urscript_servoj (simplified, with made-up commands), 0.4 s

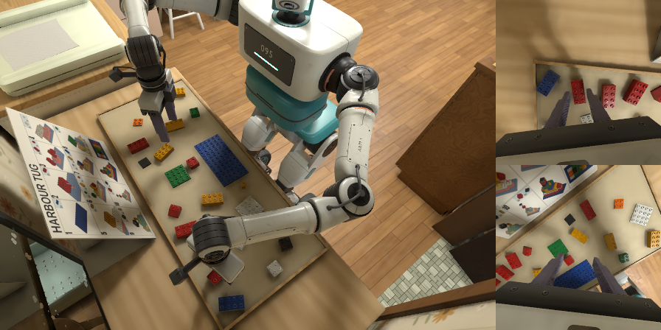R joints 108 23 -94 92 -73 92 -65, 455 -73 159, 0 0 -100, -73 -68 0, 73. L joints 79 41 -69 67 -103 99 -146, 573 324 52, 0 0 -100, 17 -98 0, 41. Torso joints 265. Base. Camera 638 489 816, -36 -40 -84, -77 64 2
right: servoj([1.8895, 0.4074, -1.6467, 1.6052, -1.2711, 1.6109, -1.1322])
right: rq_move(110)
left: servoj([1.3762, 0.7094, -1.2080, 1.1760, -1.7963, 1.7268, -2.5447])
left: rq_move(173)
set_torso([0.265])
set_base([0.000, 0.000, 0.0000])

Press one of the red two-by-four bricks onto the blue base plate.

right: servoj([1.8124, 0.5093, -1.7400, 1.5193, -1.3581, 1.5374, -0.8670])
left: servoj([1.3779, 0.7093, -1.2076, 1.1759, -1.7960, 1.7287, -2.5443])
set_base([0.000, 0.000, 0.0002])
